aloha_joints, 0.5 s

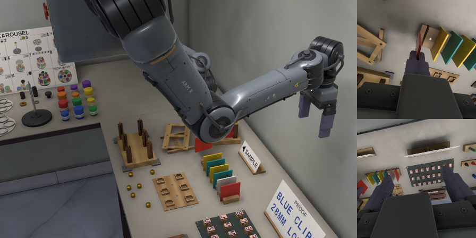R joints 24 -9 -10 79 -14 -105 26, 547 -97 368, 0 0 -100, 0 -100 0, 94. L joints 17 36 -51 72 -49 -41 97, 361 278 113, 1 0 -100, 13 -99 0, 3. Torso joints 752. Base. Camera -82 -958 1035, 23 81 -54, 96 -29 -3
[0.294, 0.623, -0.899, 1.251, -0.860, -0.718, 1.686, 0.03, 0.415, -0.149, -0.175, 1.385, -0.248, -1.829, 0.462, 1.00, 0.752, 0.000, 0.000, 0.000]

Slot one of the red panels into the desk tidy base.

[0.092, 0.761, -0.730, 1.437, -0.862, -0.724, 2.013, 0.00, 0.416, -0.149, -0.176, 1.385, -0.248, -1.829, 0.462, 1.00, 0.752, 0.000, 0.000, 0.000]
